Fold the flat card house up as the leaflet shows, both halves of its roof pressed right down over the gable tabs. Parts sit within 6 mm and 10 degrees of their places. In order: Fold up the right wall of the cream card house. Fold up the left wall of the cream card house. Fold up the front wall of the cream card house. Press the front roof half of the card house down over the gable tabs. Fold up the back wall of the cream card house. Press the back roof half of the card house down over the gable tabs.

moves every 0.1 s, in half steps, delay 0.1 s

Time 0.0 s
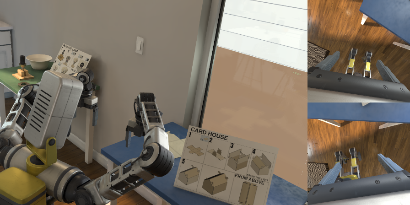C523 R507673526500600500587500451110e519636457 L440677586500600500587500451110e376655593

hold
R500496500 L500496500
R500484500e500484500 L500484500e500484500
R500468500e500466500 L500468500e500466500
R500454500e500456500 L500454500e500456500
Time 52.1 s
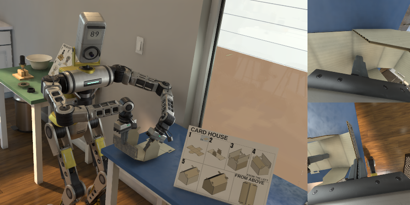C523 R488714611501600502431502427002e421669582 L516740636451584478431447451000e537677718

R539486542493500505500
R534494535491500509500
R526498529488498510500
R520502522484498514500e547476544
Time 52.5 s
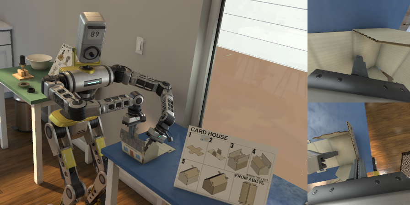C523 R496711619496600496431495428002e433665590 L516740636451584478431447451000e537677718

R516504517479498519500e551464555
R512504515475498523500e551460564
R512506513474498525500e551468573
R512508513474498525500e549478581
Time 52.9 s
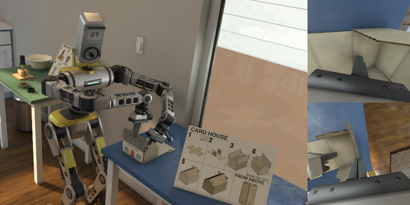C523 R499711622482597481434474430002e444658602 L516740636451584478431447451000e537677718

R512506513476500521500e542490580
R509504509485500512500e525494553
hold
hold
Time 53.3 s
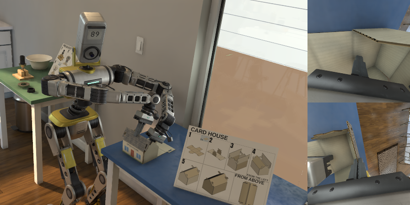C523 R501712625467588466439453436002e452655617 L516740636451584478431447451000e537677718

R502502501501498498500
hold
R502502501501498498526
R504502504506498492500
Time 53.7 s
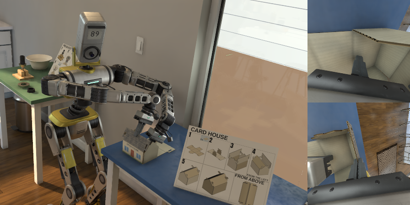C523 R501712625467588466439453436002e452655617 L516740636451584478431447451000e537677718

R507502508513500488500
R506502505516502486500
R506504505517500484500
R506502505519500480500
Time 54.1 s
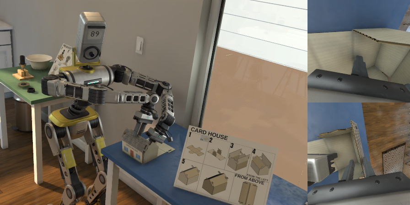C523 R502713626475593474436464432028e451654613 L516740636451584478431446451000e537677718

R504500504525500477500
R503498504529500474500
R503498504529500474500
R504500504529500474500
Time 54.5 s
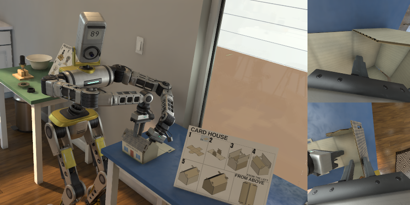C523 R503712627492599491432488428028e444655602 L516740636451584478431447451000e537677718

R504500504529500474500
R504502504529500474500
R506504505529500474500
R509504509529500474500
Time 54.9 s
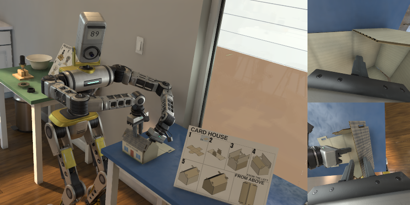C523 R504711628511599512432516429028e434659591 L516740636451584478431447451000e537677718

R512506513526500475500
R515510514525500477500
R518514518524500479500
R515518514517500484500
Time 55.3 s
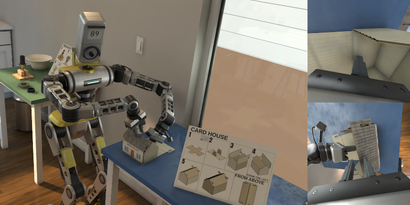C523 R506711630529591530437541434028e426666585 L516740636451584478431447451000e537677718

R512520511512500490500
R508514506
hold
R506518505
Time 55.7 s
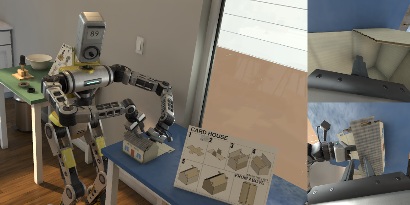C523 R507712631534587536440550437028e423670583 L516740636451584478431447451000e537677718

R505516503 L497504501
R497510496504498497500 L499492502
R492502489505500494500 L502480505
R492500489504500496500 L503480504
hold
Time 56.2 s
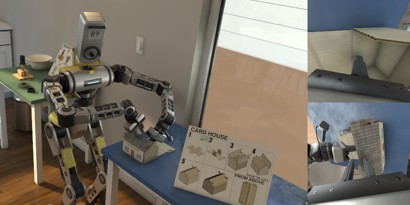C523 R506712630536585538441553439028e420672582 L516738637450584478431447451000e537676719

hold
L502500501
R499498497500500500472 L503500504501498498536
R494496490505500494500 L514496512505494491500
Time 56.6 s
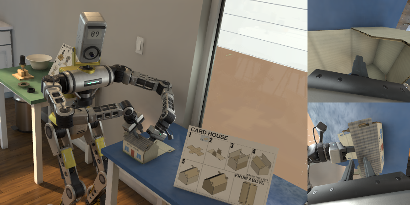C523 R506712630536585539441553439028e419672582 L516737637450584478431446451000e537676719

R491494482513500488500 L528492523509490482500
R492498480517500484500 L536490532513486475500
R495502484521500481500 L540490536514486471500
R497506487522500478500 L544490538517486471500
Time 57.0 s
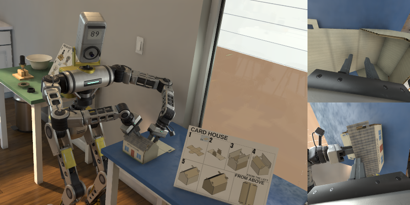C523 R505711627542579545446562443000e413675579 L521736641462590480429458443036e538672723

R498508486522500478500 L546490541517484471500
R498508486522500478500 L552492549517484471500
R498510486522500480500 L559496557515486474500
R498518486522500480500 L564508564509490482500
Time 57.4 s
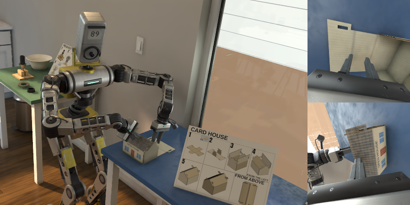C523 R504712624554563557457578455000e404685579 L531734650484598488430481432036e538667728

R497526487521500481500 L561520565505496491500
R499528493513500488500 L539528542
R499524497 L517528515
R500514500 L504520502e501496498
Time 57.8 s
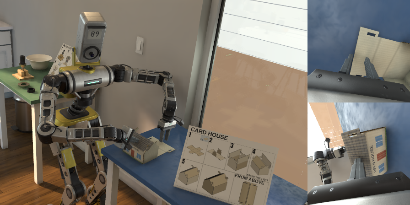C523 R504717621561547564467588466000e398694581 L543737662493599492432490428036e537667736

R500510500 Le501494498
hold
hold
L496508496
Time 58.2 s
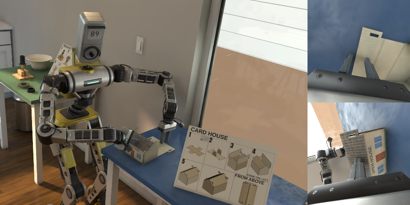C523 R504718621561546564468589466000e398695582 L543739663493599492431490428036e537666736

L493516492
L491514491
L491508491
L493504492
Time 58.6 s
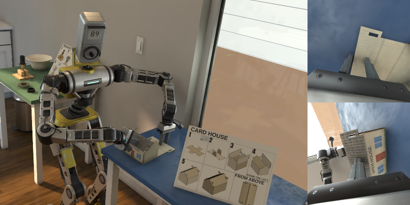C523 R504718621561546564469589466000e398695582 L542741662493599493431490428036e538667734

L493502492
L495498493
L495492493
L493484492
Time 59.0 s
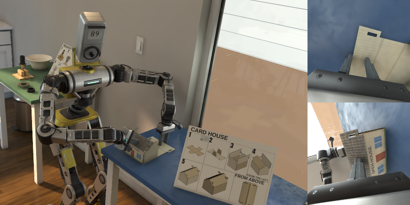C523 R504718621561546564468589466000e398695582 L541741661494600493432491428037e538667734

L493478492
L491476491
L490476488
L488476487
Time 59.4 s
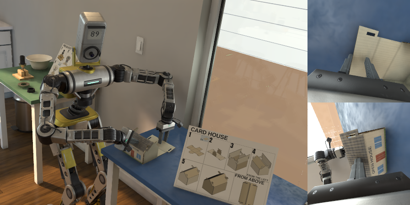C523 R504718621561546564468589466000e398695582 L541737660494600493432491428037e538666734

L490480488
L504498502
L515516514
L517534515
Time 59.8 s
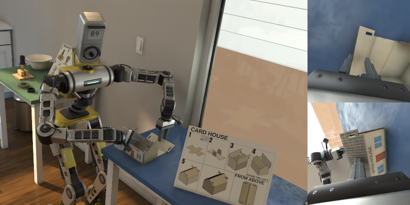C523 R504718621561546564468589466000e398695582 L540734660493600493431490428036e538665734

L507540508
L496528496
L490510488
L492496489
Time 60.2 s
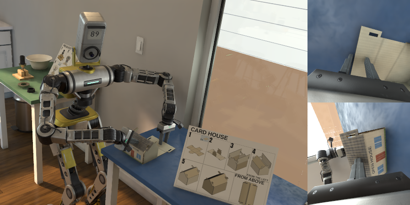C523 R504718621561546564468589466000e398695582 L541741661493599493431490428036e538668734

L493488492
L490476488
L485464486
L478456478
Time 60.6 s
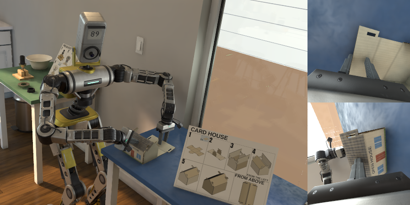C523 R504718621561546564468589466000e398695582 L541738660494600493432491427037e538667734

L472456470
L465466462
L464476461e504486466
L468490466
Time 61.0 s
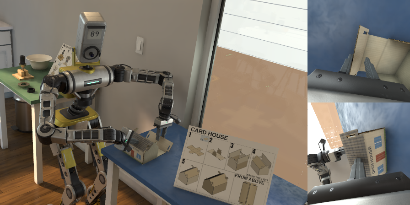C523 R504718621561546564468589466000e398695582 L535730655493600493432490428036e538664730

L477502475
L488508487
L496504496
hold
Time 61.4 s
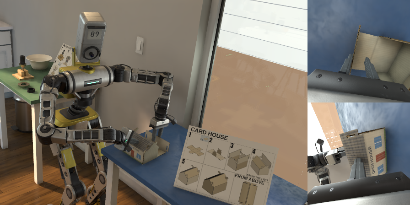C523 R504718621561546564468589466000e398695582 L530729649493599493431490428036e539663724

hold
L508504506500500500464
L515506514
L516506517
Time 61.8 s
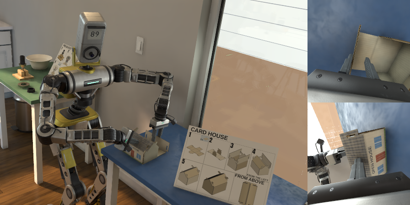C523 R504718621561546564468589466000e398695582 L531729650493599493431490428012e539664726

L511504510
L504502502
L502500501499500502500
L500492500
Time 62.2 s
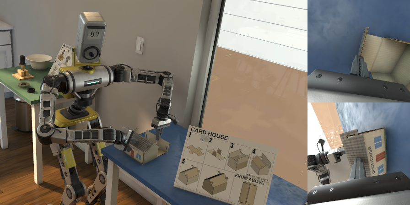C523 R504718621561546564468589466000e398695582 L533730652493600493432490428002e539664727

L498478499
L495462493
L488452487503500499500
L480448478504500497500
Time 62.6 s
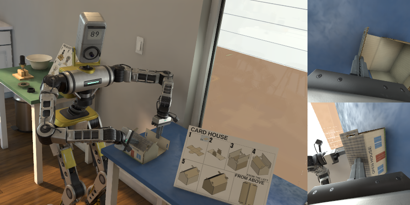C523 R504718621561546564468589466000e398695582 L533725652493600493432490427002e539662728

L471448469504500497500
L464456461504500497500
L461464458504502497500
L459476457504502496500
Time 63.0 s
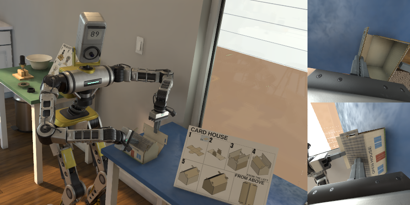C523 R504718621561546564468589466000e398695582 L528715647497600497432496427002e539658720

L463486459508500493500
L468496466509500491500
L476500472512502490500e485486441
L481504479516502486500e482484439
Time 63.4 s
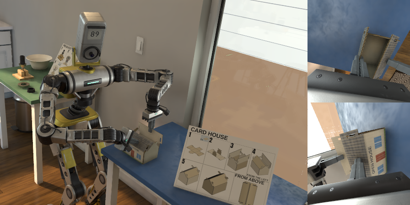C523 R504718621561546564468589466000e398695582 L521711639503600504432505427002e537655707

L484506483522500480500e475482434
L487506487525500477500
L488508487526500475500
L488510487526502475500e460486428
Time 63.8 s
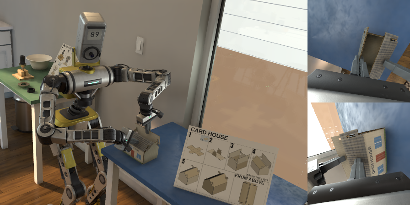C523 R504718621561546564468589466000e398696582 L517711636518597519434526429002e532651693

L490510488524502479500e456478433
L495508493515500488500
L497504496504500496500
L500504500
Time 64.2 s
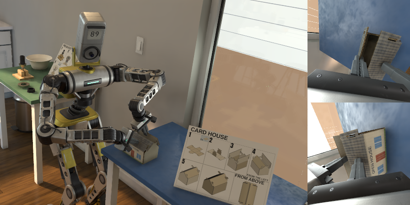C523 R504718621561546564469589466000e398695582 L515712634533588535440548436002e523647680

hold
L500504500499500502526
L498504499494500508500
L497504496487500513500
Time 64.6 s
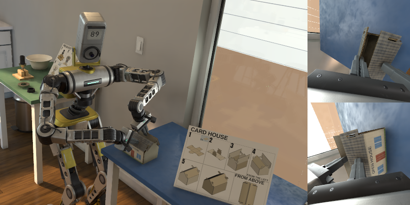C523 R504718621561546564468589466000e398695582 L515712634532588534440547436028e524648681

L499502497484500514500
L499502497483500516500
L497502496479500519500
L497500496475500523500
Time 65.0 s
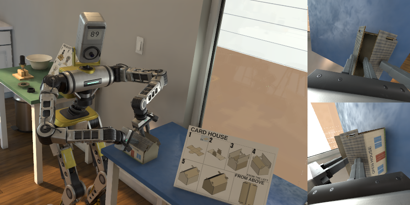C523 R504718621561546564468589466000e398695582 L515713633523594525436534431028e527648686

L497498496473500527500
L497498496473500527500
L497498496473500527500
L497498496473500527500
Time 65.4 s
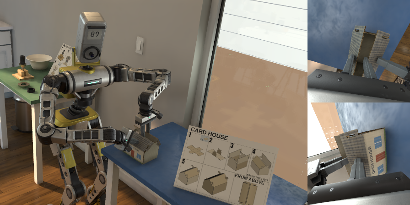C523 R504718621561546564468589466000e398695582 L514712632506600506432509427028e533651697

L497500496473500527500
L495502493473500527500
L492502489471500526500
L490504488471500526500
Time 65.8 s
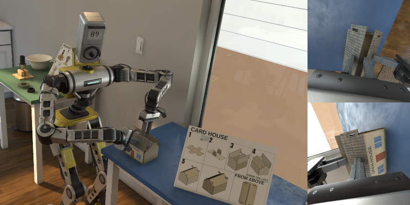C523 R504718621561546564468589466000e398695582 L513712632487598486433481428028e537656709

L488508485474500525500
L484514483478500522500
L486518484483500516500
L488520487490500511500
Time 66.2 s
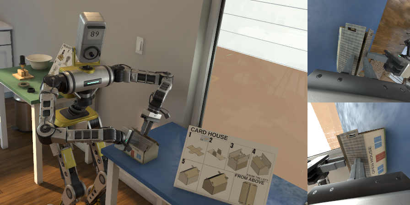C523 R504718621561546564468589466000e398695582 L511711629471590468438456435028e539662718

L493512492495500506500
L493514492
L493514492
R500506504 L495514493
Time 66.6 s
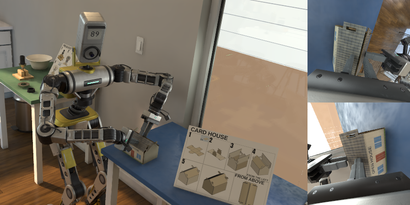C523 R504718621561547564468588466000e398695582 L510712628466587463441450437028e539664720

R497496501 L502506501498500504500
R495486497 L509500509495500506500
R497484496 L509498509
hold
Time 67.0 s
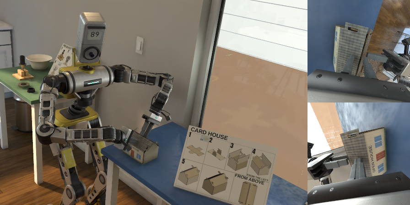C523 R503716620561547564468588466000e398695581 L511712629464585462442448438028e539665721

hold
hold
R482470482499500502540 L514474516500500500532e501482516
R464440464496500503540 L529450531
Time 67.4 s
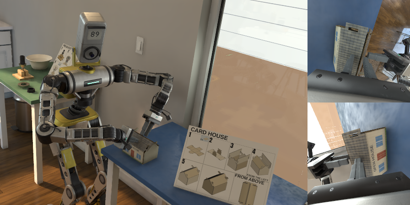C523 R503715620560547564467588466000e398694581 L512712630464585462442447438028e539665722

R454430459488500510540 L541440543505500494500
R454440463478500520523 L547448549513500488500
R457454469473500527500 L552458553519500485500
R462464474473498527500 L551468555522500482500
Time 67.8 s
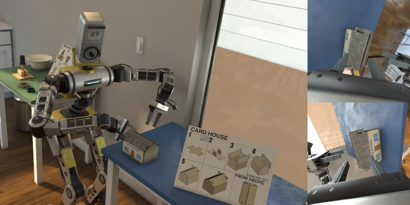C523 R493701612555560558459580456060e392683576 L521700639469589466439454435060e539659729

R463470475473498527500e506434488 L552474553524500479500
R464470477473500527500 L549478549522500478500
R472478484478500520500 L536482539517502484500
R483486489487500513500 L525490526513502488500
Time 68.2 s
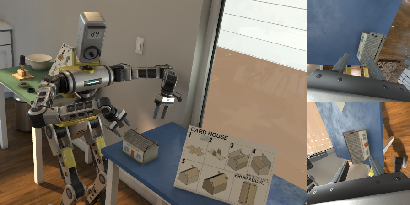C523 R485694606541581543445559442060e393668573 L532694651483597482434475429060e538653732

R492494494494500508500 L512496513507500495500
hold
L500500500
hold
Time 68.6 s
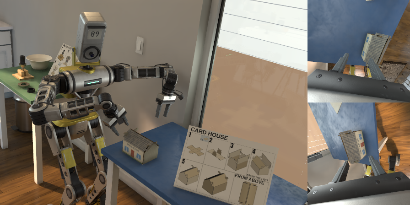C523 R484694606538583541442555440060e394666573 L533693653485598485433479429060e538653732

hold
hold
hold
hold
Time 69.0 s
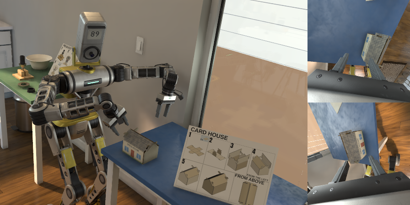C523 R484694606538583541443556440060e394666573 L533693652485598485433479429060e538653731

hold
hold
